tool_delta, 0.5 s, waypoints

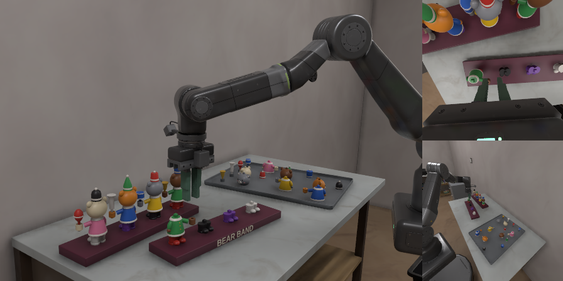R -42 328 923, 0 100 0, 69 0 73, 20. Base. Camera 458, 0 21 98, 100 -2 0

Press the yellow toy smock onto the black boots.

R522692512500500495500 B500500500
